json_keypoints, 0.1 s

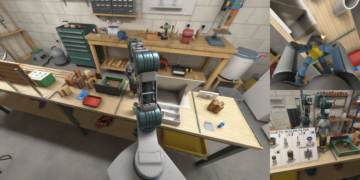R 563 -245 186, 0 0 -100, 61 79 0, 38, tips 0 -28 156, 28 0 157, 0 29 157, -28 0 157. Base. Camera 8 117 712, 59 -40 -71, -56 -83 0
{"arm": {"points": [563.0, -245.5, 306.2, 545.3, -267.9, 186.2, 580.6, -222.3, 186.3], "thumb": [0.0, -28.1, 155.9], "index": [28.5, 0.0, 156.5], "middle": [0.0, 28.6, 156.9], "ring": [-28.2, 0.0, 156.8]}, "base": [0.0, 0.0, 0.000]}

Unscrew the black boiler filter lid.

{"arm": {"points": [563.2, -244.8, 307.0, 549.8, -261.5, 187.0, 576.4, -227.5, 187.1], "thumb": [0.0, -22.6, 153.4], "index": [18.0, 0.0, 152.0], "middle": [0.0, 17.6, 152.4], "ring": [-18.7, 0.0, 152.3]}}
